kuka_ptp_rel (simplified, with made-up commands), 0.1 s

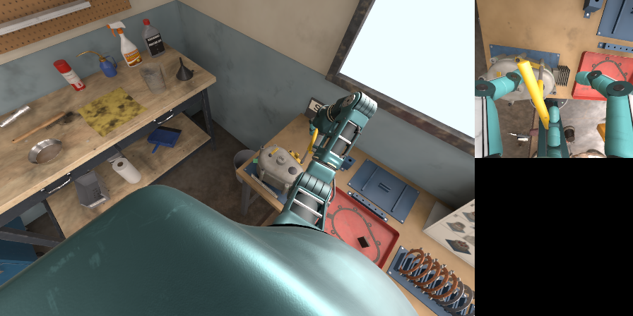R joints -11 43 77 27 -95 128, 611 141 285, 7 -10 -99, -35 -93 7, 77, tips 0 -53 153, 39 22 152, -37 21 152. Torso joints 829. Base. Camera 77 47 889, 36 37 -86, 72 -69 0

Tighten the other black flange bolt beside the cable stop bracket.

PTP_REL {A1 -0.65, A2 -1.01, A3 1.95, A4 -3.50, A5 1.44, A6 5.79}
GRIP(39.0)
SET_thumb({thumb_x 0.0, thumb_y 5.3, thumb_z -1.0})
SET_index({index_x -6.7, index_y -4.0, index_z -2.1})
SET_middle({middle_x 6.2, middle_y -3.7, middle_z -2.2})
